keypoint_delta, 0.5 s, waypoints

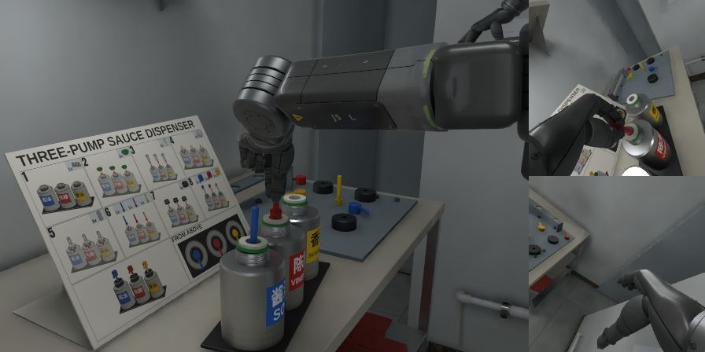R 624 50 1442, 0 100 0, -83 0 56, 96, tips 15 -12 123, 21 106 124, 4 106 125, -13 107 122, -28 104 102. L 18 223 709, 0 96 27, 3 27 -96, 0, tips 15 -39 125, 24 -56 126, 6 -51 126, -10 -42 58, -22 -41 52. Base. Camera 421, 0 27 96, 100 0 0

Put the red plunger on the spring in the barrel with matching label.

R499501502501500499501500499t500500500 L499499546501503435500513445t500492497i498507498m500502499r500500500l501501501 B500500500
